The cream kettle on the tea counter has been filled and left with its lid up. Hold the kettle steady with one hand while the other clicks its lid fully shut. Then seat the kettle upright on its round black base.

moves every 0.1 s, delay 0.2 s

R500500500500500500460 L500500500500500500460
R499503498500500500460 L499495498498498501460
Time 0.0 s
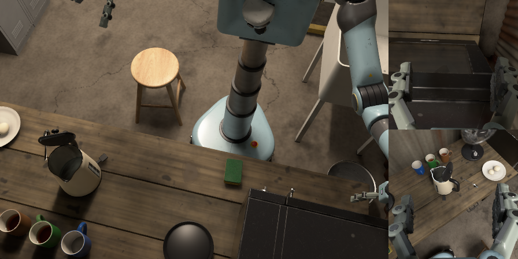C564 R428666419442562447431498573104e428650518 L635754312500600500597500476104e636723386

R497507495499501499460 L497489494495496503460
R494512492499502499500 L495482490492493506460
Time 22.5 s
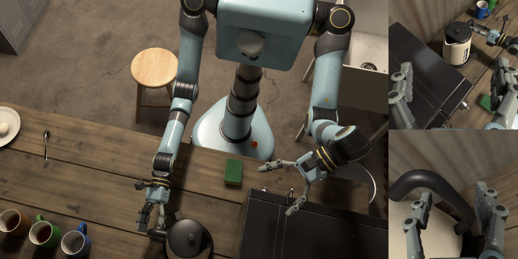C564 R463782299482515403418553523062e492784434 L551716311426558465457500590104e604746378

R501482542
R497476541
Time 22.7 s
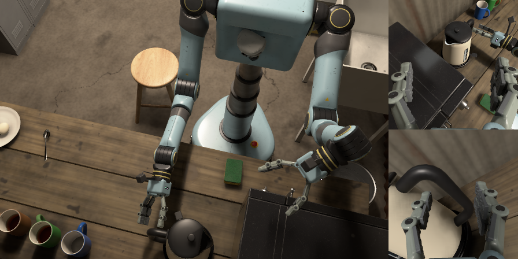C564 R464780307482515403418553523062e493788441 L551716311426558465457500590104e604746378

R492471537
R490469530
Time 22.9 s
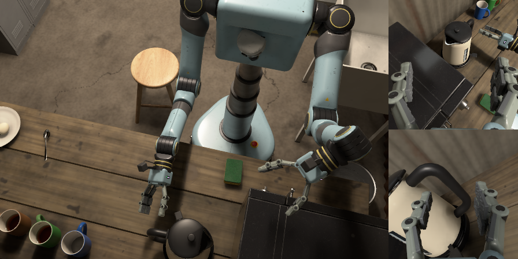C564 R465776316482515403418553524062e493792447 L551716311426558465457500590104e604746378

R489470525
R490474519
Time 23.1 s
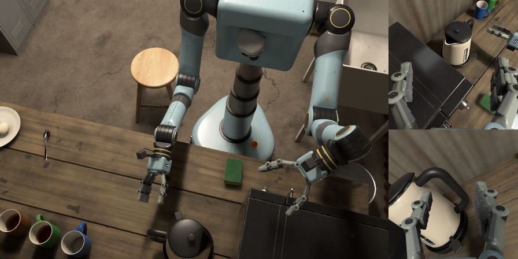C564 R463770323482515403418553524062e491793451 L551716311426558465457500590104e604746378

R491479514
R495488507
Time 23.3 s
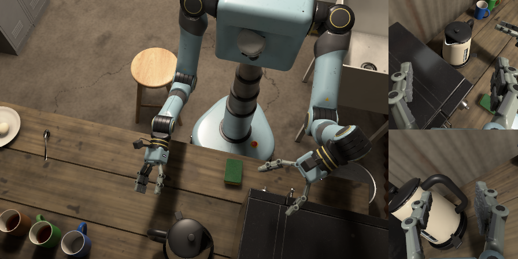C564 R461764328482515403418553524062e487794453 L551716311426558465457500590104e604746378

R498495502
hold
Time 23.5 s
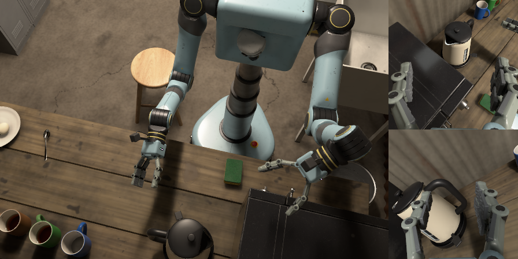C564 R459760331482515403418553523062e485793454 L551716311426558465457500590104e604746378

hold
hold
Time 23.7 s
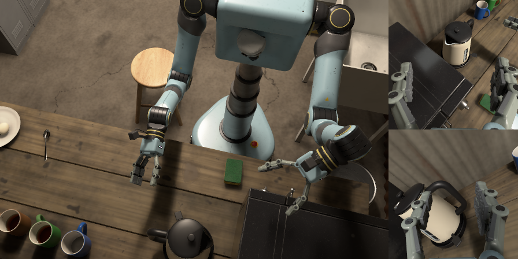C564 R459760331482515403418553523062e484793454 L551716311426558465457500590104e604746378

hold
R500500500
R499501499
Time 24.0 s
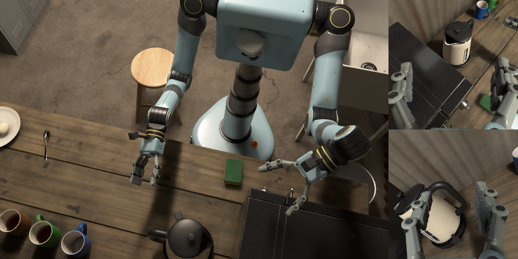C564 R459760331482515403418553523062e484793454 L551716311426558465457500590104e604746378

hold
hold
hold
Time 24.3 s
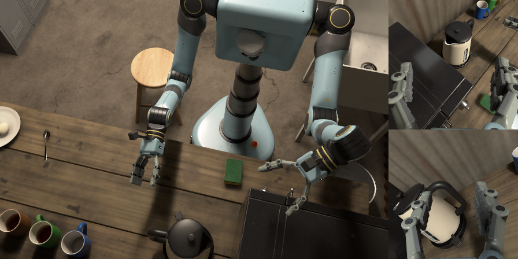C564 R459760331482515403418553523062e484793454 L551716311426558465457500590104e604746378

hold
hold
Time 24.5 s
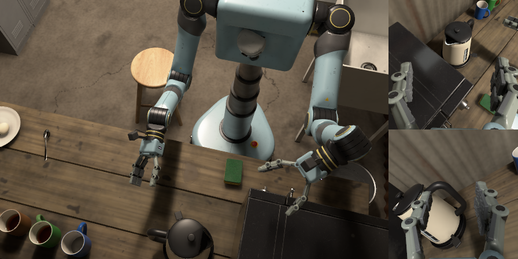C564 R459760331482515403418553523062e484793454 L551716311426558465457500590104e604746378

hold
hold
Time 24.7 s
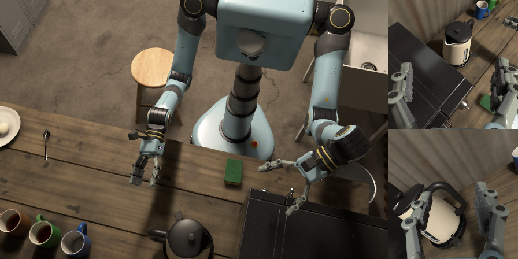C564 R459760331482515403418553523062e484793454 L551716311426558465457500590104e604746378

hold
hold
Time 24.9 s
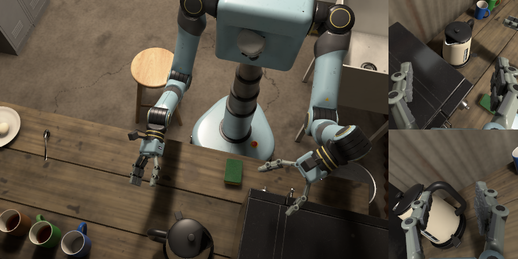C564 R459760331482515403418553523062e484793454 L551716311426558465457500590104e604746378

hold
hold
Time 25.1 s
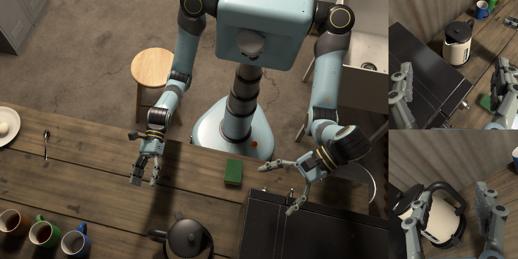C564 R459760331482515403418553523062e484793454 L551716311426558465457500590104e604746378

done
